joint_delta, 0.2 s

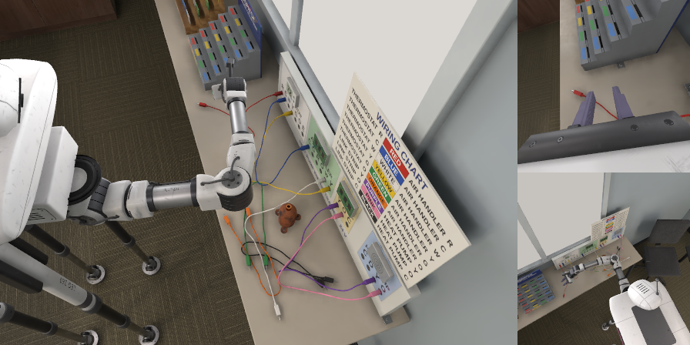R joints 9 93 -92 100 -78 43 -13, 605 491 891, -12 69 -72, 98 17 0, 32. Torso joints 569. Base. Camera 609 -462 1850, 6 52 -85, 99 -12 0

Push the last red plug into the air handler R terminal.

R485466526473557554373500 B500500500
